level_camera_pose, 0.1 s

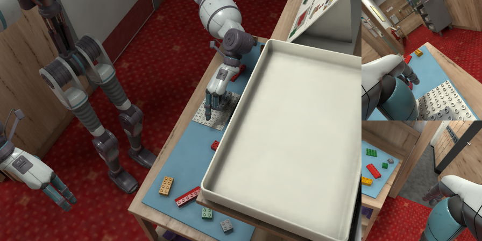R -465 848 413, 1 100 0, 79 -1 -61, 119, tips 21 -14 152, 30 130 154, 6 130 155. L 13 1025 808, -9 98 -16, 48 18 86, 75, tips 21 7 153, 21 -121 155, 8 -54 93. Base. Camera 1096, -10 80 59, 99 12 0
R384712353501600500579499439119t500500500i500500500m500500500 L503756452491598484548518586075t500500500i500500500m500500500 B500500500

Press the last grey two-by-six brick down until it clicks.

L503761452490598482548520585073t499497500i500499500
